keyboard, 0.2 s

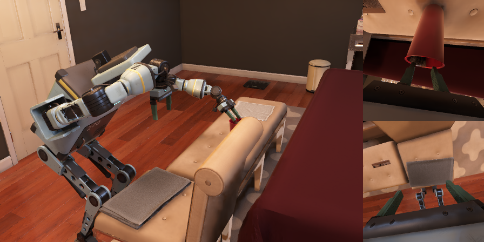R -109 615 1430, 0 100 0, -47 0 -88, 110. L 306 889 1937, 56 63 -53, 69 0 72, 40. Camera 1546, -2 42 91, 100 4 0

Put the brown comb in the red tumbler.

L> a15 r26 w8 i1 e1
